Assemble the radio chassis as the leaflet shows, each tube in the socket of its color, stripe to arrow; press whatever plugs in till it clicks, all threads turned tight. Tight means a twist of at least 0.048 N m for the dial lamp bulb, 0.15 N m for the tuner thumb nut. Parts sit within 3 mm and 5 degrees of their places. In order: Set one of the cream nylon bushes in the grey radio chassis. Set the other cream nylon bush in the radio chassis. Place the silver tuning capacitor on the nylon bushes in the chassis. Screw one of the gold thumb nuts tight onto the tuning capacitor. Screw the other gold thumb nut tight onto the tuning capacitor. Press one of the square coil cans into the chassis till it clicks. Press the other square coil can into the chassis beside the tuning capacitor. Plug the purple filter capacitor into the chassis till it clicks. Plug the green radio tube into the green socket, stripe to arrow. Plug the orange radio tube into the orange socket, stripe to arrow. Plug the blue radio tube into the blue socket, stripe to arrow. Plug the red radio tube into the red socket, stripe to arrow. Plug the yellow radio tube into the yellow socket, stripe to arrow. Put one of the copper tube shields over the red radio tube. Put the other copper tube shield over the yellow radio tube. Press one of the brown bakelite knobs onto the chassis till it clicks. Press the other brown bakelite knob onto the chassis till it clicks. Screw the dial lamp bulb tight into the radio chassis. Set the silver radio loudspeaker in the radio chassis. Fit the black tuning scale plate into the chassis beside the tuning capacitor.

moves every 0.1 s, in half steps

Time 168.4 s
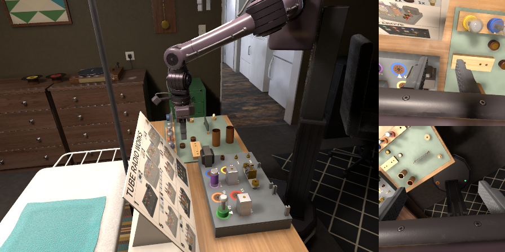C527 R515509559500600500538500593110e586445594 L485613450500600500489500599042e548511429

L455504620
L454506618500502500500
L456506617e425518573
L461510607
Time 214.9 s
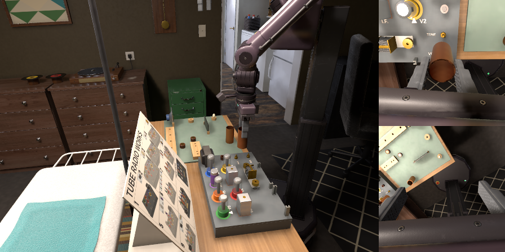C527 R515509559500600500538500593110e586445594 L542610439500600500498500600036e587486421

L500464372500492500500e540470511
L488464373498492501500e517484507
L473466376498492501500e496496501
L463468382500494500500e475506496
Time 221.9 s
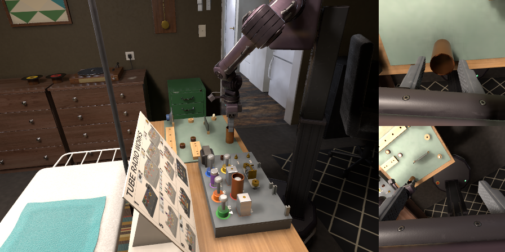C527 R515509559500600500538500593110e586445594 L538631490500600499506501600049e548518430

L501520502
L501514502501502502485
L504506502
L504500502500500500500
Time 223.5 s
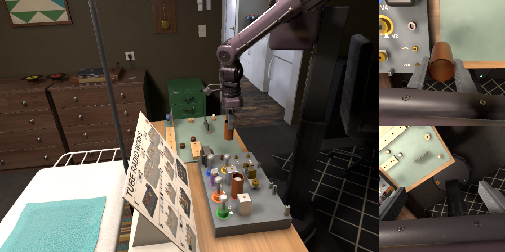C527 R516509559500600500538500593110e586445594 L532610456500600500498500600036e575495420

L478440383500490500500
L478444386498490501500
L480458396498492501500
L485478410500494500500
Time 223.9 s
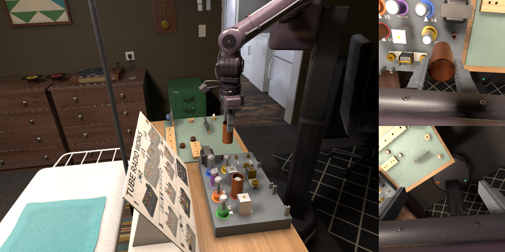C527 R515509559500600500538500593110e586446594 L527599432500600500491499600036e587487420

L492504440
L496522471
L500520493
L503508500497498500500
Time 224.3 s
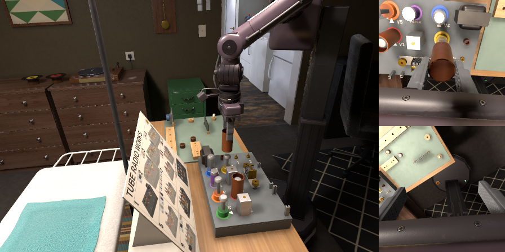C527 R515510559500600500538500593110e586446594 L525603425500600500490500600036e585488420

L502502503
hold
hold
hold
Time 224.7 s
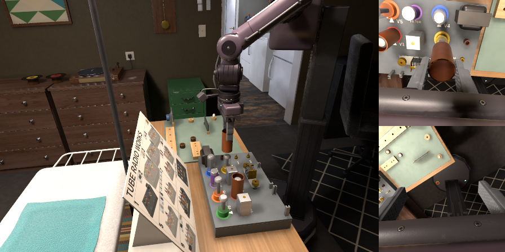C527 R515509559500600500538500593110e586445594 L525603426500600500490500599036e584488420

L503498500
hold
L504496502
L506496501
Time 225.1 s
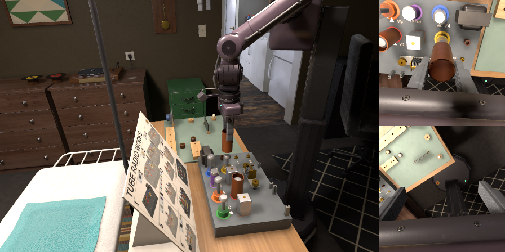C527 R515509559500600500538500593110e586446594 L525603426500600500490500599036e584488420

hold
hold
hold
L504520502
L504544502
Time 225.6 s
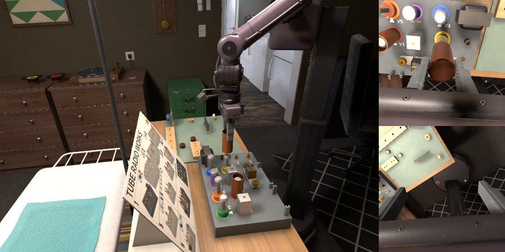C527 R515509559500600500538500593110e586446594 L526605426500600500490500599036e584488420

L503556500
L501558502
L504550502
L504540502
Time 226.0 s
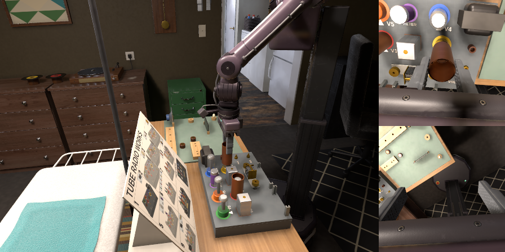C527 R515510559500600500538500593110e586446594 L526618426501600500490500599036e577493420

L504532502
L504526502
L503522500
L503520500
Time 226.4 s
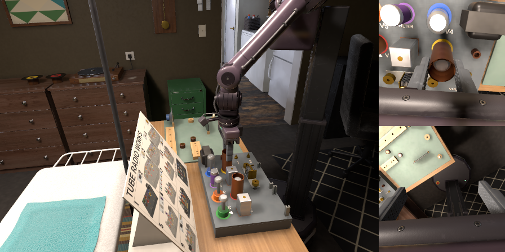C527 R515509559500600500538500593110e586445594 L526624426500600500490500599036e572496420

L503512500
hold
hold
hold
L503502500500500500510
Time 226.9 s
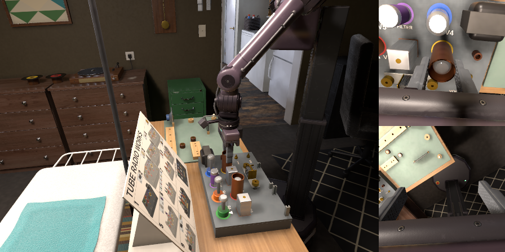C527 R515509559500600500538500593110e586446594 L526626426500600500490500599036e572497420

hold
hold
hold
L502500503
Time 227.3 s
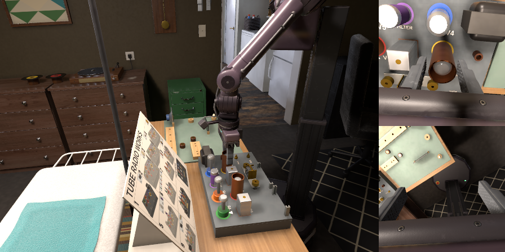C527 R515510559500600500538500593110e586446594 L526626425500600500490500599046e571497420

hold
L502492503
L504474502e519498496
L503452500501500502491e529488496
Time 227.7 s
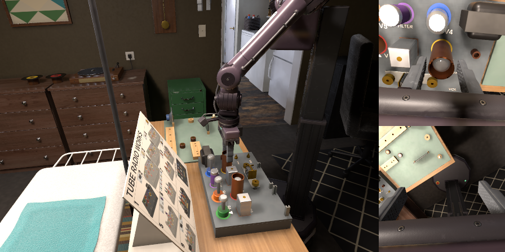C527 R515509559500600500538500593110e586445594 L526623426500600500489500599046e573496420

L501438502
L499434508
L483450527500502500500
L466474549499504498500
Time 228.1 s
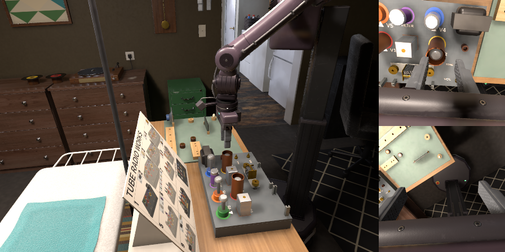C527 R516509559500600500538500593110e586445594 L523611429500600500491500600037e580492419

L446502573499506498500
L433520589500508500500
L429528597500510500500
L430532599500510500500
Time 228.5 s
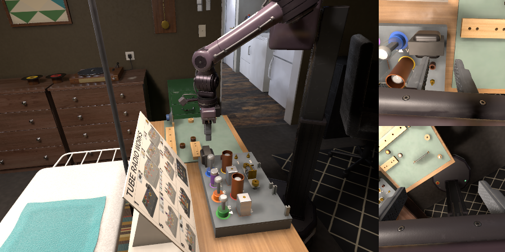C527 R515510559500600500538500593110e585445594 L508616449501600500497500600037e565502421

L432534598500510500500
L434536596501510502500
L434542594500508503500
L435550591498508501500
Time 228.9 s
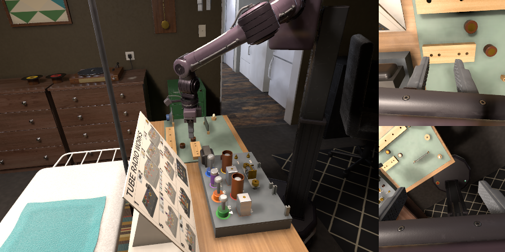C527 R515509559500600500538500593110e586445595 L494624467500600500503500600037e546516431

L442558581500506500500e423554572
L453564565501504502500e439550570
L473558539e463538551
L496546515498502501500e482530533
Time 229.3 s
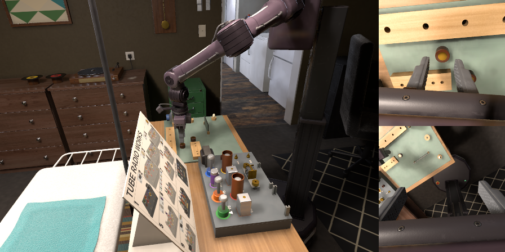C527 R515510559500600500538500593110e586445594 L483639482501600500507500600037e533526444

L502522503
hold
L504498499
hold
